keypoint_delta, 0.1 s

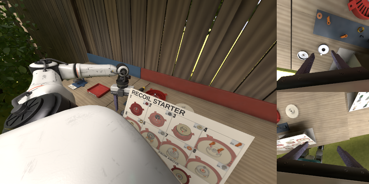R 363 156 7, 0 100 0, 59 0 -81, 128. L -98 468 393, -5 98 -20, 99 2 -16, 74. Base. Head 54 39. Camera 519, 0 63 77, 100 0 0

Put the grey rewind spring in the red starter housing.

R500500500 L501508500 B500500500
